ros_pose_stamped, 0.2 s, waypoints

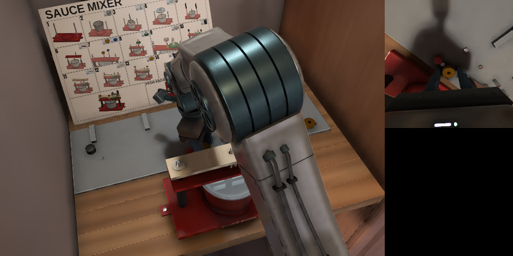R 522 -23 908, -13 -12 -99, 67 -74 0, 39. Camera 60 196 1599, 59 -24 -77, -42 -91 -4
pose: {position: {x: 0.5220, y: -0.0231, z: 0.9079}, orientation: {x: 0.929, y: 0.360, z: -0.080, w: 0.031}}
gripper: {position: 0.0394}

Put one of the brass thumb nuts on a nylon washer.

pose: {position: {x: 0.5220, y: -0.0228, z: 0.9079}, orientation: {x: 0.929, y: 0.361, z: -0.080, w: 0.031}}
gripper: {position: 0.0004}
